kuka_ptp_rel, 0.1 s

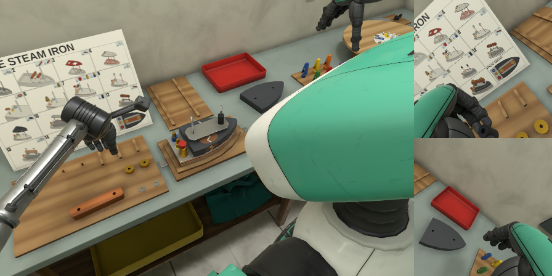R joints 107 101 -52 123 92 -96 32, 381 -416 303, 0 0 -100, 98 -20 0, 96, tips 15 -12 123, 21 106 124, 4 106 125, -13 107 122, -28 104 102. L joints 119 54 -102 110 72 -62 51, 575 155 131, 0 -1 -100, -98 20 0, 10, tips 16 -33 124, 21 -60 125, 4 -57 126, -13 -52 121, -28 -54 109. Torso joints 171. Base. Camera 73 240 655, 53 -40 -75, -63 -78 -2

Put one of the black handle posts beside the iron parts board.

R: PTP_REL {A1 0.02, A2 -0.02, A3 0.04, A4 -0.01, A5 0.01, A6 -0.05, A7 0.01}
L: PTP_REL {A1 -1.10, A2 2.08, A3 -0.21, A4 -1.32, A5 0.35, A6 1.77, A7 -3.27}
L: GRIP(0.0)
L: SET_thumb({thumb_x 0.0, thumb_y -1.1, thumb_z 0.0})
